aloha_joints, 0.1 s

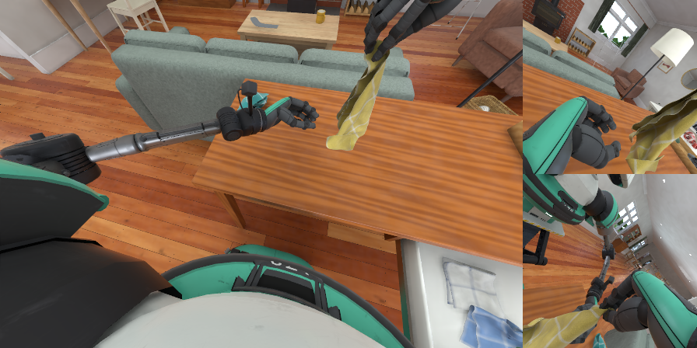R joints 93 39 -66 75 139 -93 -86, 491 -83 1115, 0 43 -90, -60 72 34, 0, tips 11 41 124, 23 47 125, 4 52 126, -12 47 121, -28 49 109. L joints 49 52 -67 110 48 -7 91, 499 -11 932, -3 -96 -27, -100 2 1, 20, tips 15 -30 123, 21 -63 125, 4 -67 125, -12 -65 122, -28 -67 109. Torso joints 244. Base. Head 15 54. Camera 122 19 1278, 46 15 -87, 26 -97 -3
[0.863, 0.902, -1.178, 1.929, 0.842, -0.124, 1.587, 0.21, 0.015, -0.030, 0.123, 0.021, -0.063, 0.125, 0.004, -0.067, 0.125, -0.012, -0.065, 0.122, -0.028, -0.067, 0.109, 1.621, 0.677, -1.160, 1.307, 2.425, -1.615, -1.507, 0.00, 0.011, 0.041, 0.124, 0.023, 0.047, 0.125, 0.004, 0.052, 0.126, -0.012, 0.047, 0.121, -0.028, 0.049, 0.109, 0.244, 0.000, 0.000, 0.000, 0.263, 0.942]

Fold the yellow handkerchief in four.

[0.877, 0.850, -1.200, 1.888, 0.851, -0.110, 1.575, 0.21, 0.015, -0.030, 0.124, 0.021, -0.064, 0.125, 0.004, -0.065, 0.125, -0.012, -0.066, 0.122, -0.028, -0.068, 0.109, 1.621, 0.677, -1.161, 1.309, 2.425, -1.612, -1.506, 0.00, 0.017, 0.059, 0.118, 0.020, 0.038, 0.121, 0.005, 0.046, 0.123, -0.013, 0.047, 0.121, -0.028, 0.049, 0.109, 0.244, 0.000, 0.000, 0.000, 0.262, 0.942]
